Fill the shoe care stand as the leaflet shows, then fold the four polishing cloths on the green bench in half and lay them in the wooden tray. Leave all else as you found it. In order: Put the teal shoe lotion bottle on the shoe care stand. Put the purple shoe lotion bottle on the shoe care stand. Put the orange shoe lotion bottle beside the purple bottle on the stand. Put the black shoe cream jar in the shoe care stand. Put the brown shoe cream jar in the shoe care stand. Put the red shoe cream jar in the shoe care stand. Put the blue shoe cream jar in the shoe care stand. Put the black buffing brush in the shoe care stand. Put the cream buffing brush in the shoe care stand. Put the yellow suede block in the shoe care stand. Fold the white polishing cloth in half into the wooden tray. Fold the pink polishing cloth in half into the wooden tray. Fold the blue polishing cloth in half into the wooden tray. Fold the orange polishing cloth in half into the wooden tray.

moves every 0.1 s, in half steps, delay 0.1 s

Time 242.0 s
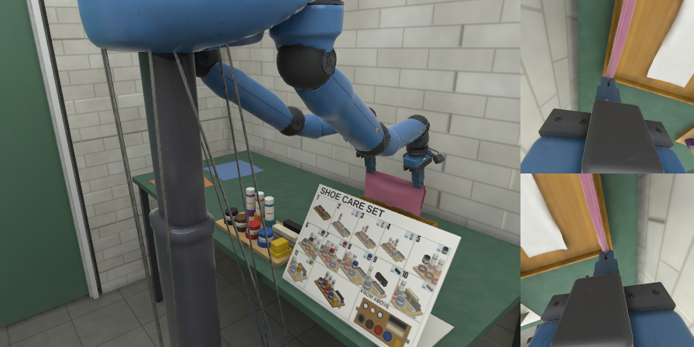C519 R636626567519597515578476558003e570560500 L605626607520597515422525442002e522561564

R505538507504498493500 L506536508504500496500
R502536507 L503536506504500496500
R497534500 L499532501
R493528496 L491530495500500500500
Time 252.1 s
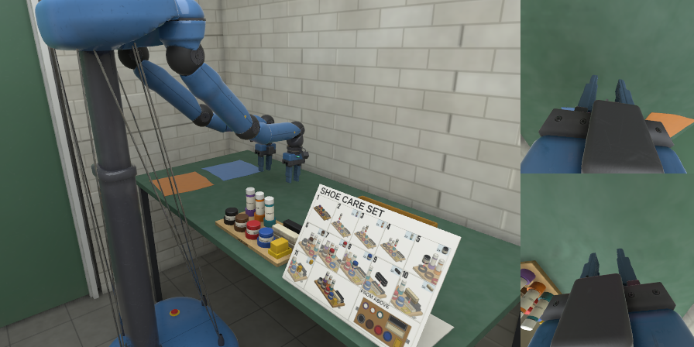C519 R526649659493600495579509561036e478572605 L496649699493600494421491439035e428573670

B500555501
B500551501
B500548501
B500545500
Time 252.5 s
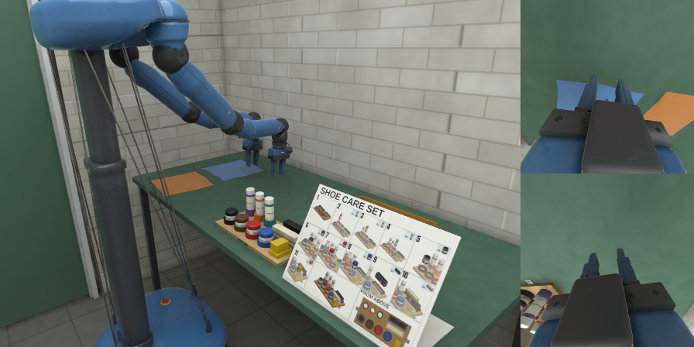C519 R512649678493600495579509561036e464572624 L481649718493600494421491439035e413573689

B499541500
B500536501
B500531501
B500526500
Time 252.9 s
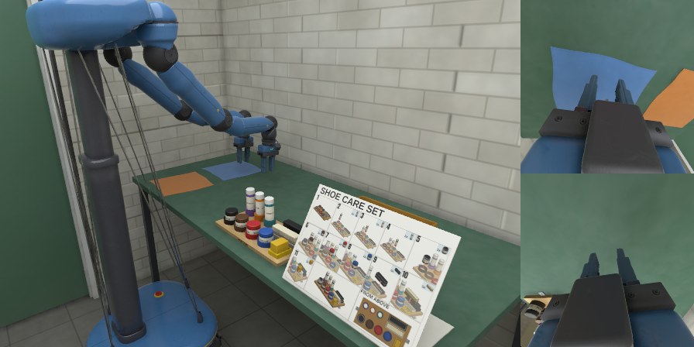C519 R501649692493600495579509561036e454572637 L470649732493600494421491439035e403573702

B500522500
B500517500
B500512500
B500506500
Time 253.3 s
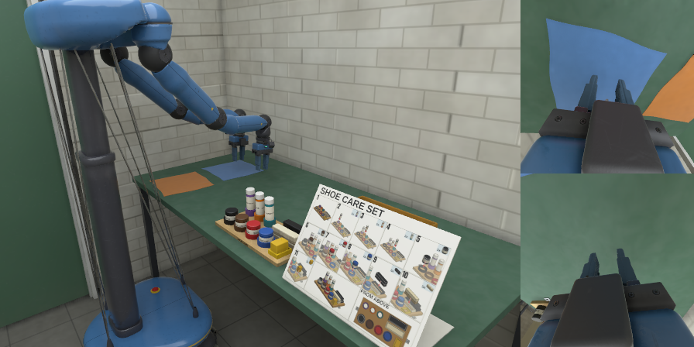C519 R496649699493600494579509561036e449572643 L464649739493600494421491439035e398573708

hold
hold
R497500503 L497498503
R489498512501500499504 L490498513501500499504
